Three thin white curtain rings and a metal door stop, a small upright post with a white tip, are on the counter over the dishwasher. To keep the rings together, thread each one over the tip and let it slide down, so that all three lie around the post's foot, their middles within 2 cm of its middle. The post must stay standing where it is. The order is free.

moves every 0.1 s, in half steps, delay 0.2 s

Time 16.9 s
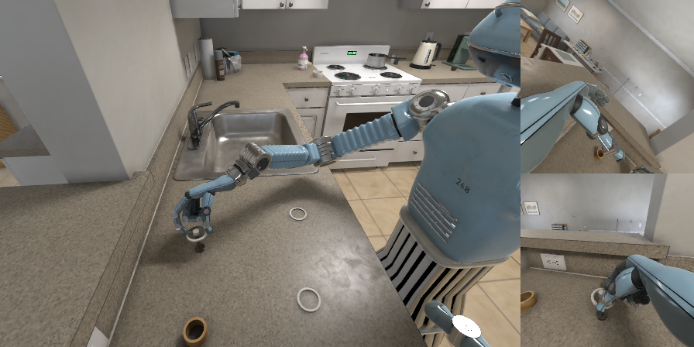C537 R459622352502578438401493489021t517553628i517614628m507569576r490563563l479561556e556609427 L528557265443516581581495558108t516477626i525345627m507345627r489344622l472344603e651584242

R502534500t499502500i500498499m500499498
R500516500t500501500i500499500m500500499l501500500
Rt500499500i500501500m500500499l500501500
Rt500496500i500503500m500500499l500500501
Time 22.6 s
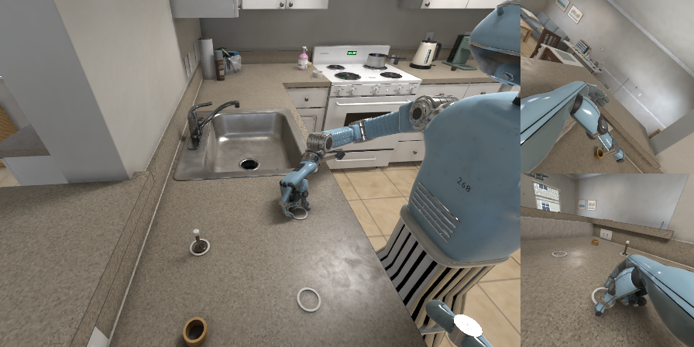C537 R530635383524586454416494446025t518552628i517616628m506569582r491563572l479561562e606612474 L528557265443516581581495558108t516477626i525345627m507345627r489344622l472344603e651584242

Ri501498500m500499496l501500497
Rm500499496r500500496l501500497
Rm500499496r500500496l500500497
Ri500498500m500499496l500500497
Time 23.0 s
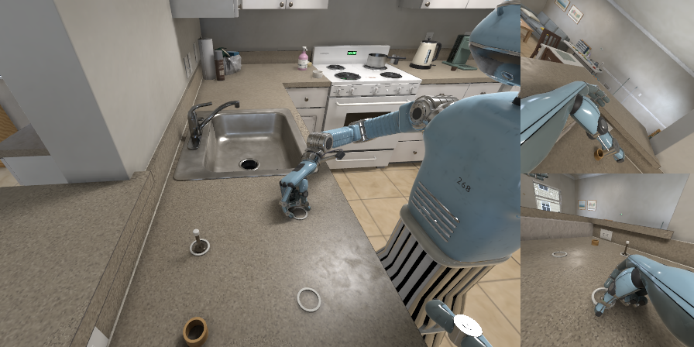C537 R530635383524586454416494446025t518551628i517616628m507568580r491562569l479561559e606612473 L528557265443516581581495558108t516477626i525345627m507345627r489344622l472344603e651584242

R500508498m501499496r499501497
R500506498m501499496
R500504498
R500502498m500500496
R500500498
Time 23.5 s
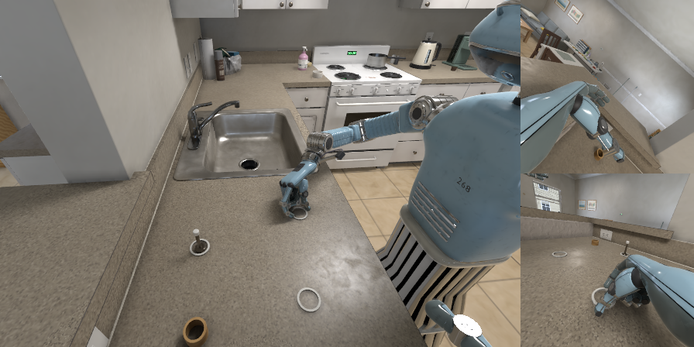C537 R530635383523586455416494446024t518551628i517615628m507568577r490563564l479561556e606612473 L528557265443516581581495558108t516477626i525345627m507345627r489344622l472344603e651584242

R500500500t498503500r500501499
R500500500t499503500i500498500m501500496
R500500500i500498500
R500498500t499503500 L500500500
Ri500497500
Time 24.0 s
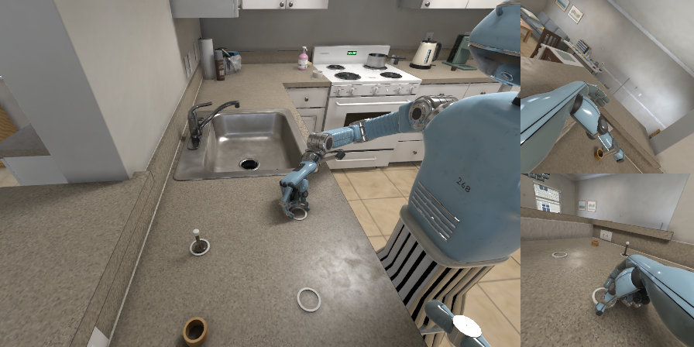C537 R530635382523586454416493446022t518553628i517615627m507568576r491563564l479561556e606613473 L528557265443516581581495558108t516477626i525345627m507345627r489344622l472344603e651584242

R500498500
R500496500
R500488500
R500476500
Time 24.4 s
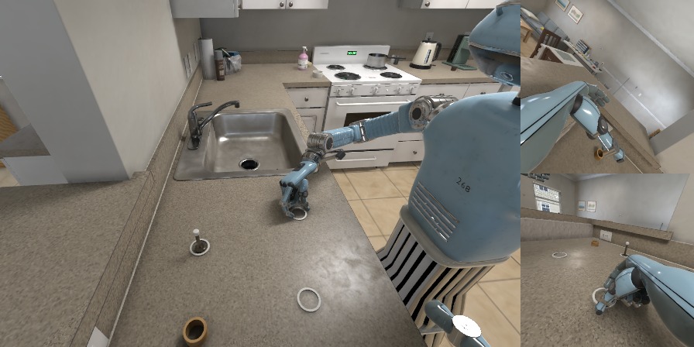C537 R530635382523586454416493446021t518554628i517615628m507569575r491563564l479561556e606613473 L528557265443516581581495558108t516477626i525345627m507345627r489344622l472344603e651584242

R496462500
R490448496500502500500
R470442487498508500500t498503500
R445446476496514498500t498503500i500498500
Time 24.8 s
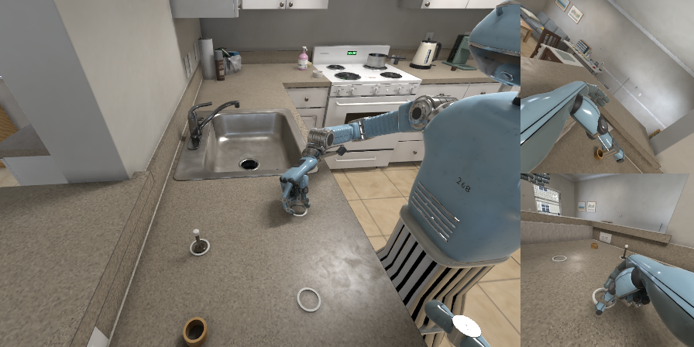C537 R530629382523586454416493446020t518555628i517614628m507569575r491563564l479561556e604611474 L528557265443516581581495558108t516477626i525345627m507345627r489344622l472344603e651584242

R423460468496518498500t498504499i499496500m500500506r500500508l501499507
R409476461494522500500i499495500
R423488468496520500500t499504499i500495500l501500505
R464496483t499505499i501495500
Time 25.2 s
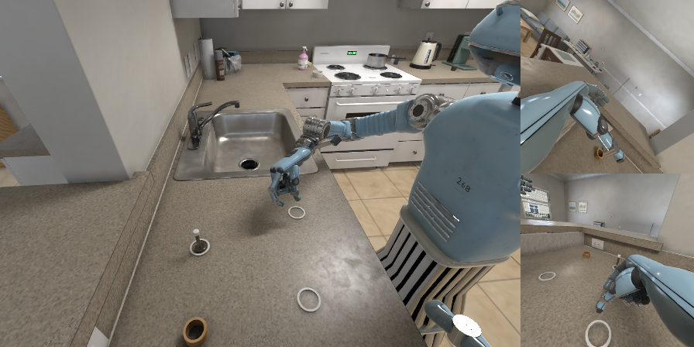C537 R518618377519585450411494455016t518558628i516610628m507569576r491563566l479561558e591610469 L528557265443516581581495558108t516477626i525345627m507345627r489344622l472344603e651584242

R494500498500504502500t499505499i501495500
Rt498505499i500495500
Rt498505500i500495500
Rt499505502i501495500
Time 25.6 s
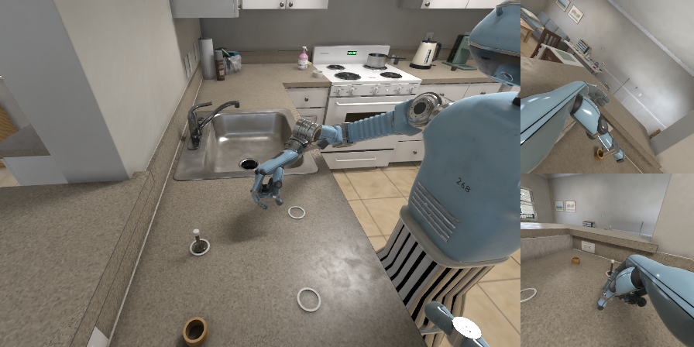C537 R508617373515584447407493463007t518564627i517605628m507569580r491563571l479560563e583612463 L528557264443516581581495558108t516477626i525345627m507345627r489344622l472344603e651584242

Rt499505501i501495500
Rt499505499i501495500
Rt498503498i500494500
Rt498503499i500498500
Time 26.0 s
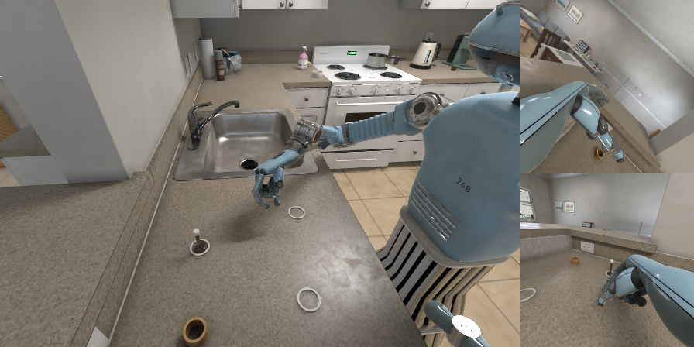C537 R508617373514584447407493463000t518572628i518601628m507567582r491563571l479560563e583612463 L528557265443516581581495558108t516477626i525345627m507345627r489344622l472344603e651584242

R512502506504494502500t497495502i498515500
R528510515510486504500t498483502i498528499
R537514521514482508500t498475501i499527499
R541514523516478510500
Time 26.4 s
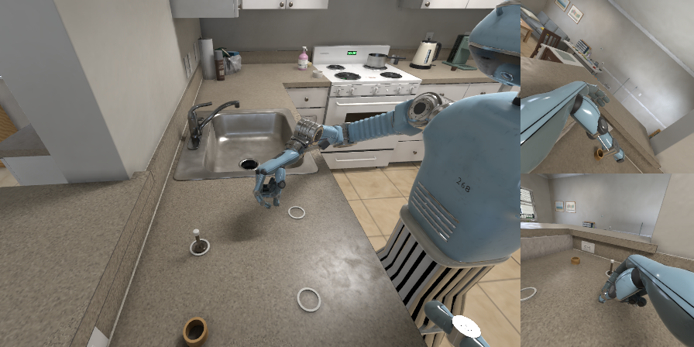C537 R509617373515584448408492461000t518575627i517602628m507568582r491563571l479560563e584612464 L528557264443516581581495558108t516477626i525345627m507345627r489344622l472344603e651584242

R541514523518476511500
R539516521518476509500t500497498
R537520519516476508500
R537524519514478508500
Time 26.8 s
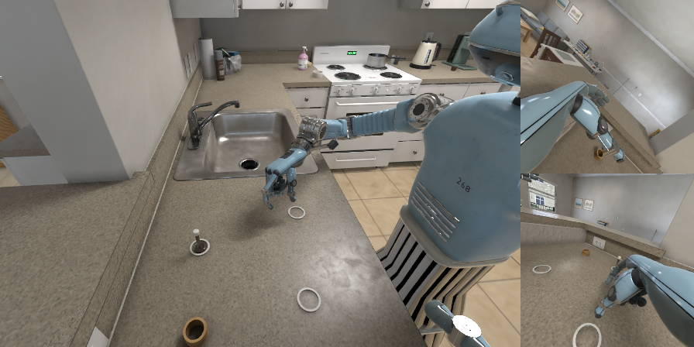C537 R518621379515591461416491446033t516549629i516628627m507569581r491563571l479560563e589607471 L528557265443516581581495558108t516477626i525345627m507345627r489344622l472344603e651584242

R530524515512484506500
R518526511508490502500
R510522506
R504510502
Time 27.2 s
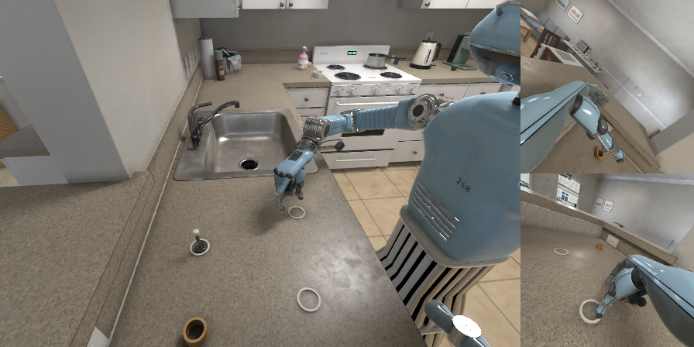C537 R525626383514596474426492433034t516549628i516629627m507569582r491563571l479560563e594603476 L528557265443516581581495558108t516477626i525345627m507345627r489344622l472344603e651584242

R500502500500500500500
hold
hold
R506506498
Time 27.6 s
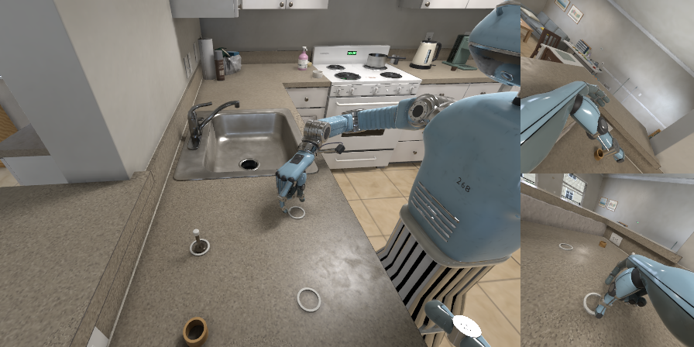C537 R526629384514596476427494432034t516549628i516629627m507569582r491563571l479560563e596603476 L528557265443516581581495558108t516477626i525345627m507345627r489344622l472344603e651584242

R514518494
R514524494
R510522496
R506522498
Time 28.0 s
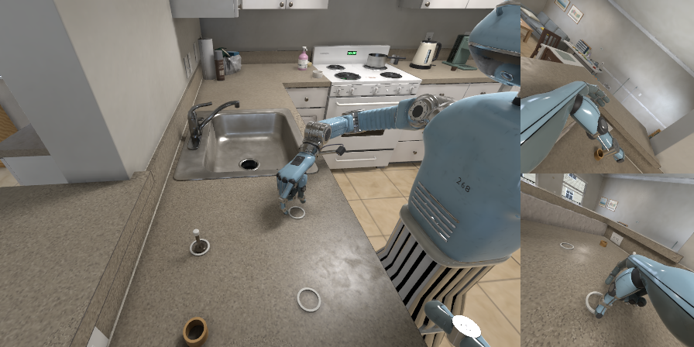C537 R528631384514596476427494432034t516549628i516629627m507569582r491563571l479560563e597604476 L528557265443516581581495558108t516477626i525345627m507345627r489344622l472344603e651584242

R502520500
R500514500
Rt500501500i500499500
Rt500505500i500495500
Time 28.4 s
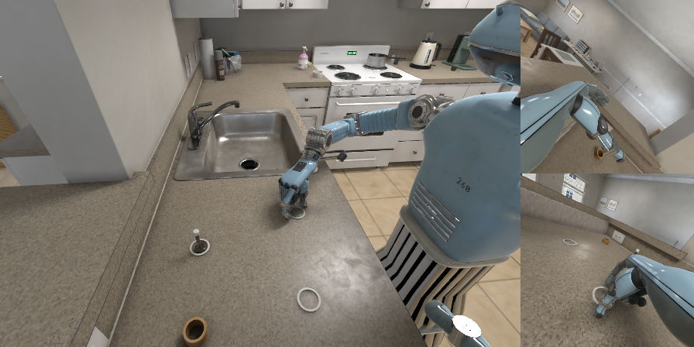C537 R529635383514596475427493432034t517549628i516629627m507569582r491563571l479560563e599606476 L528557265443516581581495558108t516477626i525345627m507345627r489344622l472344603e651584242

Rt499505500
Rt499505500i500495500
Rt499505500i500495500
R500510500t499505500i500495500
